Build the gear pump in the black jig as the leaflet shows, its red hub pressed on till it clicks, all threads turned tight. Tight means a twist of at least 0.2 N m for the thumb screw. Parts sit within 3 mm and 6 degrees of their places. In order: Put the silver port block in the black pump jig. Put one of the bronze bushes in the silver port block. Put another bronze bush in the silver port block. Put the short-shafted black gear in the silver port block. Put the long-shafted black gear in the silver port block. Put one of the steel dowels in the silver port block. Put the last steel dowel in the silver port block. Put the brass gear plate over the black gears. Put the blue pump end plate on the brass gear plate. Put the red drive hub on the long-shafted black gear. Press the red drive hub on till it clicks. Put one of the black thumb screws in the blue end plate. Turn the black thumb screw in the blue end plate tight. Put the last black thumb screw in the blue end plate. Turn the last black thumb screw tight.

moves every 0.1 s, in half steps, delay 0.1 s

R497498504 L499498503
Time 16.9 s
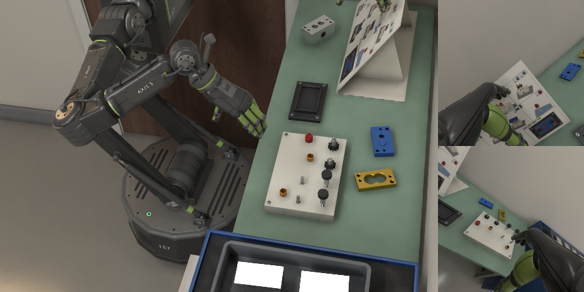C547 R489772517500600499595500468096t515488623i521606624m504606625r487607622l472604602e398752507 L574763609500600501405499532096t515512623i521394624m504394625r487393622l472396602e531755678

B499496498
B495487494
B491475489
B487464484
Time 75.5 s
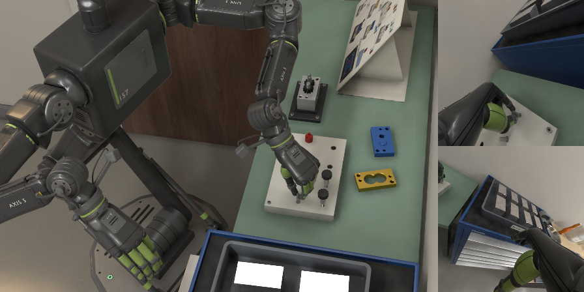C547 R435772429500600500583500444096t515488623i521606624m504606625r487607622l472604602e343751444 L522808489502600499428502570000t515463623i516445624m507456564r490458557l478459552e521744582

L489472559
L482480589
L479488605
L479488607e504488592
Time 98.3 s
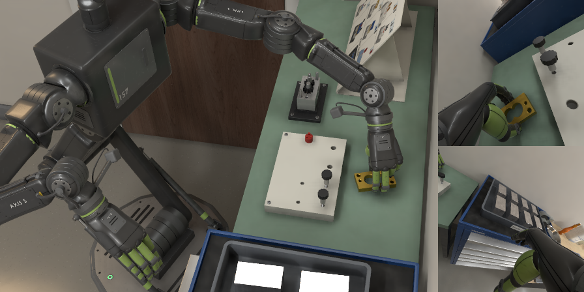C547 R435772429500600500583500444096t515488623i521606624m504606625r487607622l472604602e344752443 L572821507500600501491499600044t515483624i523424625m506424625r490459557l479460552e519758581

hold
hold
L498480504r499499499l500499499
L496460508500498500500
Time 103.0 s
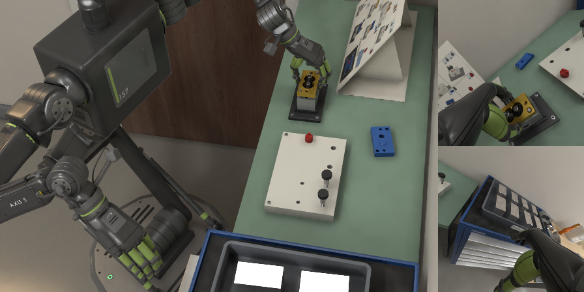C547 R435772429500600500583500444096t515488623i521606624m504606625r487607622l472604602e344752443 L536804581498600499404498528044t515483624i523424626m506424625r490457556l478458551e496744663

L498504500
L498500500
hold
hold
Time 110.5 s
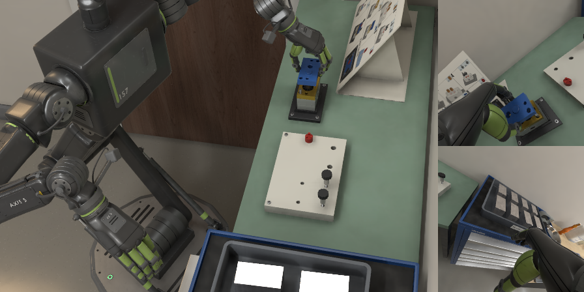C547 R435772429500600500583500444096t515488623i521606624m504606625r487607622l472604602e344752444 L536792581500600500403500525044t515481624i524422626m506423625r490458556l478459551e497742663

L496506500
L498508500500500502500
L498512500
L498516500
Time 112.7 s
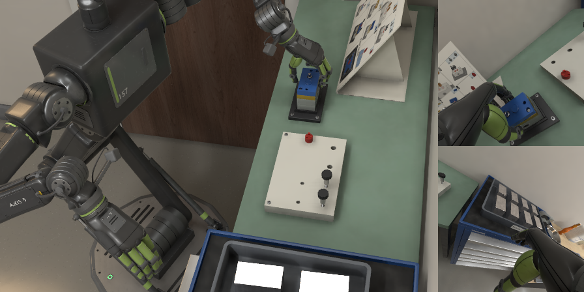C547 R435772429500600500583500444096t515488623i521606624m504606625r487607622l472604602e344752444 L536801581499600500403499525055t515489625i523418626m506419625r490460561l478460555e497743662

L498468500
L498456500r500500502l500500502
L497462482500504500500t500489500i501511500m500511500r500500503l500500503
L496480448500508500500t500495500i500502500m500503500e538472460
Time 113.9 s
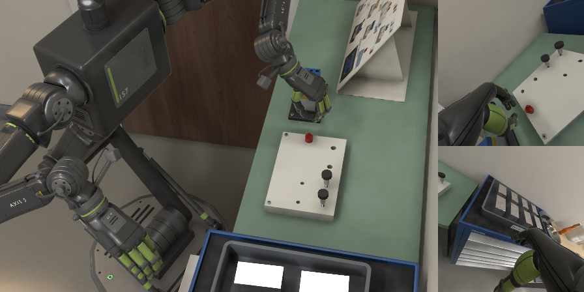C547 R435772429500600500583500444096t515488623i521606624m504606625r487607622l472604602e344751444 L533801542499600502408499540025t515472623i523431625m506432625r490460565l479461559e519733626

L497526482
hold
L498500502
L498498502500500500500
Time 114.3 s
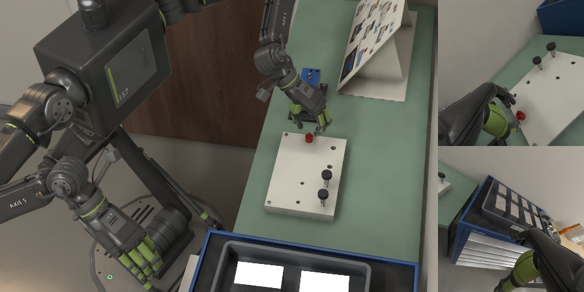C547 R435772429500600500583500444096t515488623i521606624m504606625r487607622l472604602e344752443 L533805539500600501409500541032t515477624i524429625m506430625r490460566l478461560e520735623

hold
L500506502t500497500i500501500m500501500
L498522504t501491499i500504499m500504499r500500499l501500499
L498532504t500497500i500502500m500502500r500499500l501500500
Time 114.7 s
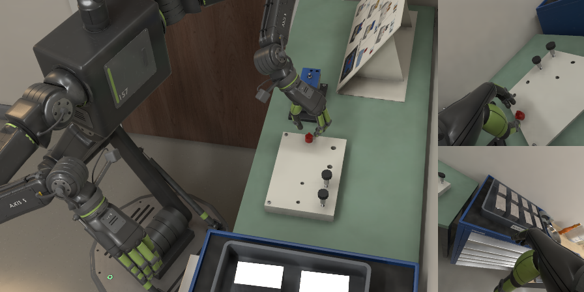C547 R435772429500600500583500444096t515488623i521606624m504606625r487607622l472604602e344752443 L533807539500600501409499541027t515473624i524431625m506431625r490460566l479461559e521736623

L500532504t501492498i500504499m500504498r500500498l500499499
L500524502t500501500i500499500m500501500r500500501l500500501
L500516502t500495499i500502500m500503500r500500499l500500499
L500506502t500502501i500499501m500499501r500500501l500500501
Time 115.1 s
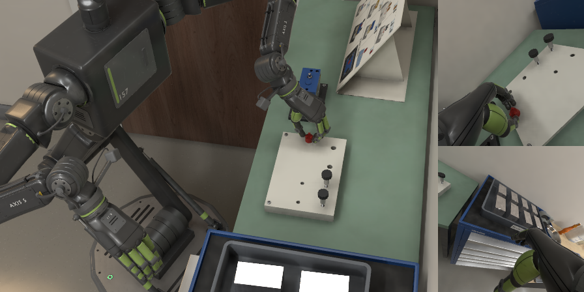C547 R435772429500600500583500444096t515488623i521606624m504606625r487607622l472604602e344752443 L533813540500600501409499541021t515469623i524433625m506434625r490460565l479461559e521739622

L498502502t500494499i500504499m500502499r500500499l500500499
Lt500501500i500501500m500501500r500500501l500500501
Lt500494498i500503499m500504499r500500499l501500499
Lt501489497i499505499m500507498r500500497l501500497
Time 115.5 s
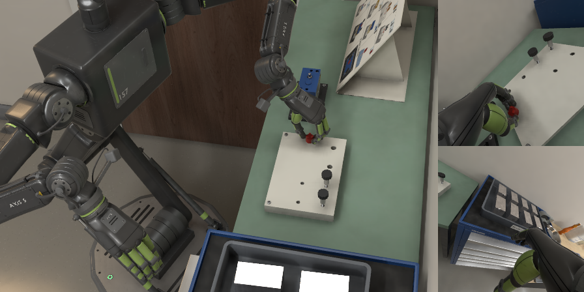C547 R435772429500600500583500444096t515488623i521606624m504606625r487607622l472604602e344752443 L533814540500600501409499541017t516467623i524435625m506436624r490460565l479461559e521740622

Lt500493498i499503499m500504499
Lt500494499i499503500m500504499r500500497
Lm500505499r500500497l501499498
Li500504499l501499498
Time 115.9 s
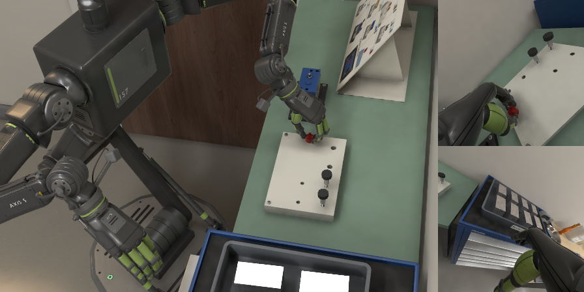C547 R435772429500600500583500444096t515488623i521606624m504606625r487607622l472604602e344752443 L533814540500600501409499541014t516466623i523436625m506437625r490460561l479461556e521740622

Lt500493498i500504499m500506498r500500497l500500498
Lt500492498i500504499l500500498
Lr500499497l500500498
L500498504
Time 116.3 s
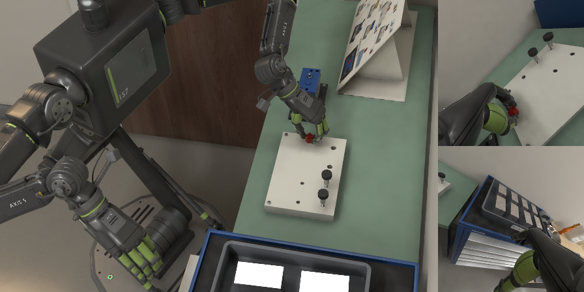C547 R435772429500600500583500444096t515488623i521606624m504606625r487607622l472604602e344752443 L533814540500600501409499541013t516466623i524437625m507437625r490460558l479460553e521740622

hold
Lt500491497r499499499l500499499
hold
hold
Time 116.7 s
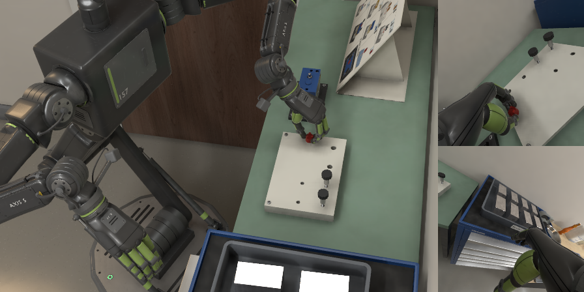C547 R435772429500600500583500444096t515488623i521606624m504606625r487607622l472604602e344752443 L533814540500600501409499541013t516466623i524437625m507437625r490459557l478459552e521740622

L498482502m499506498r500498499l500499499
L498462504e496476506
L498440510
L499428522
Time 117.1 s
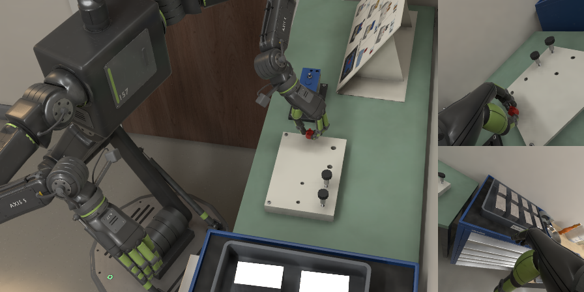C547 R435772429500600500583500444096t515488623i521606624m504606625r487607622l472604602e344752444 L533806540500600501409500541013t516465623i524437625m506438625r490457556l478458551e520736624

L502438550
L506458578
L508470594i499504499
L508474598e444510601
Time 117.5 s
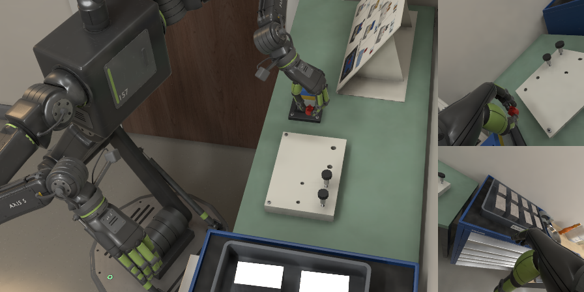C547 R435772429500600500583500444096t515488623i521606624m504606625r487607622l472604602e344752443 L534796555500600501409500541013t516465623i524437625m506438625r490457556l478458551e513735641

L508476596
L506476592
L506476590
L506480584
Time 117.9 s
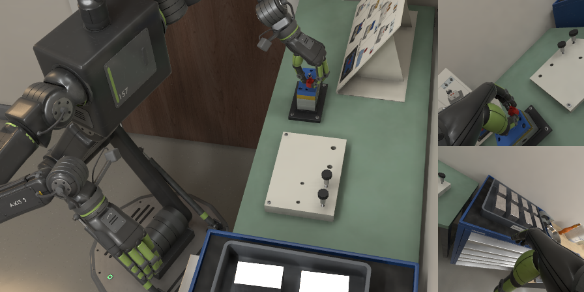C547 R435772429500600500583500444096t515488623i521606624m504606625r487607622l472604602e344752444 L536791575500600500409500541013t516465623i523437625m506438625r490457556l478458551e499740660

L505498562
L504514538
L503512516
L500504504
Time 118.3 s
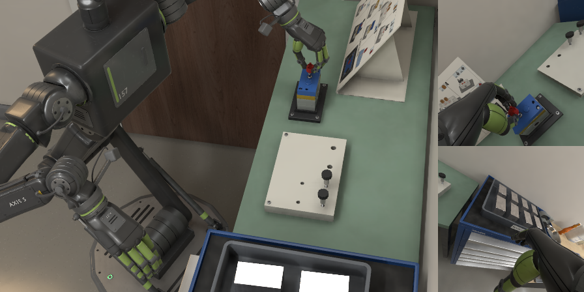C547 R435772429500600500583500444096t515488623i521606624m504606625r487607622l472604602e344752444 L537792584500600500409499541013t516465623i523437625m506438625r490457556l478458551e491745667

hold
hold
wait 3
Lt499492498
L500498498
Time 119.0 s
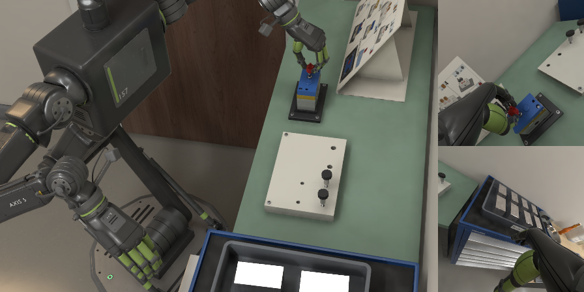C547 R435772429500600500583500444096t515488623i521606624m504606625r487607622l472604602e344752443 L537792584500600501409499541013t516465623i523437625m506438625r490457556l478458551e491745667

hold
hold
hold
L498504502498500498500
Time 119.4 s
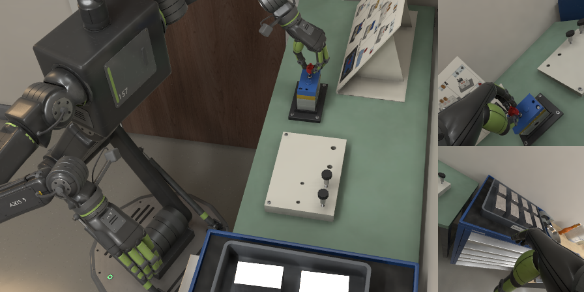C547 R435772429500600500583500444096t515488623i521606624m504606625r487607622l472604602e344752444 L537792584500600501409499541013t515466624i523438625m506438625r490457556l478458551e491745667

L496508502494500498500
L496510502
L498510502
L500510500
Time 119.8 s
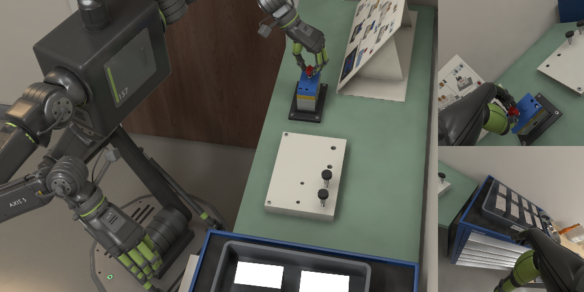C547 R435772429500600500583500444096t515488623i521606624m504606625r487607622l472604602e344752444 L536794584500600498409501541013t515466624i523438625m506438625r490457556l478458551e490746668

L500510500
L500510500
L500510502
hold
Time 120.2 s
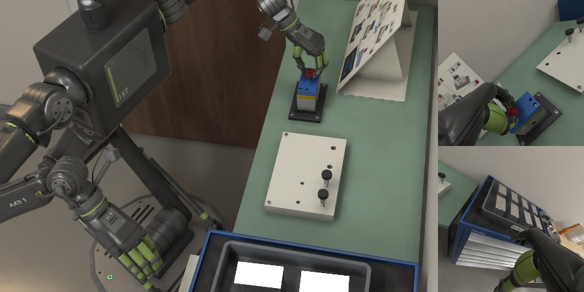C547 R435772429500600500583500444096t515488623i521606624m504606625r487607622l472604602e344752444 L536797584500600498409501541013t515466624i523438625m506438625r490457556l478458551e490746668

L498502500
Lt500489496
Lt500487496i500504499m500506498
Lt500490497m500505498
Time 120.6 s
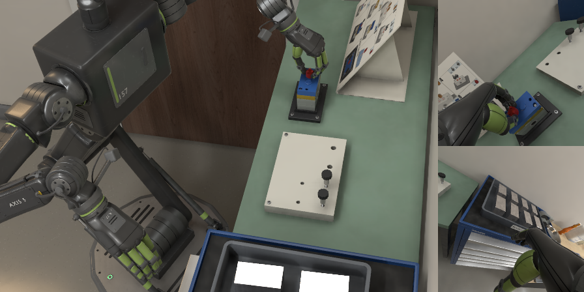C547 R435772429500600500583500444096t515488623i521606624m504606625r487607622l472604602e344752444 L536797584500600498409501541012t515465623i523438625m506438625r490457556l478458551e490746668

Lt500497499i500501499m500502499
Lt500502500i499499500m500499500
Lt500504500i499496500m500497500
Lt500504500m500497500
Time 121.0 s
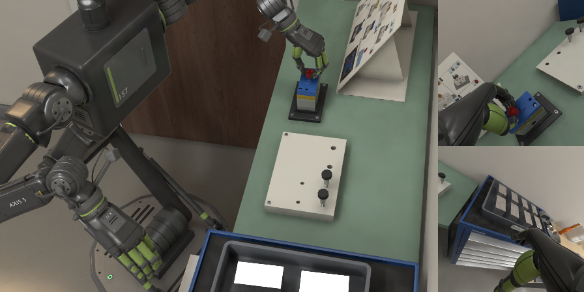C547 R435772429500600500583500444096t515488623i521606624m504606625r487607622l472604602e344752444 L536797584500600498409501541016t515468623i523436625m506436625r490457556l478458551e490746668

hold
L500496502t500503500m500498500r500501502l500501501
L500484502t500503501i501500501r500502506l501502505
L500470500i501499501r500501504l500501504
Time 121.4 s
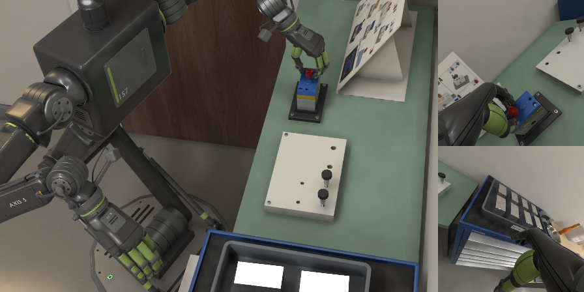C547 R435772429500600500583500444096t515488623i521606624m504606625r487607622l472604602e344752444 L536796584500600498409501541023t515472624i523434625m506433625r490458558l478460552e490746668

L504464498502500500500r500503504l500500504
L512466493504500500500r500502504l500501504
L524480489504500500500t501501500l501501504
L531496485
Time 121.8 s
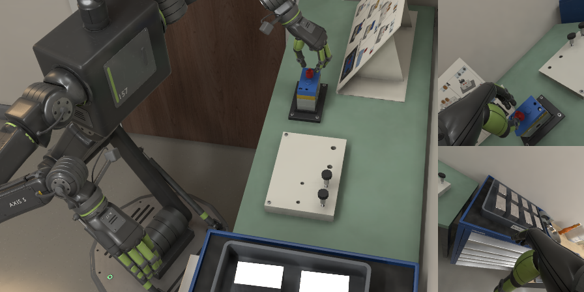C547 R435772429500600499583500444096t515488623i521606624m504606625r487607622l472604602e344752444 L539790583500600500409500541025t515473624i524433626m506433625r490461564l478461558e493744666

L522510491r500500502
L508518498
L498520502r500499501
L498518502
